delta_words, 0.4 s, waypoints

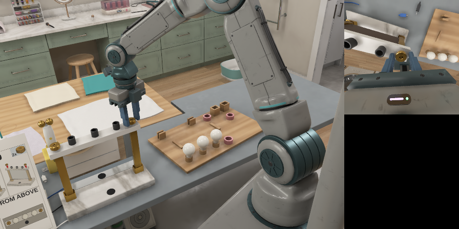R -158 518 845, 1 100 0, 62 -1 78, 36. Camera 759, -3 51 86, 100 5 0

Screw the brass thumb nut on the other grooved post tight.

R down 12 ccw 11 close 12
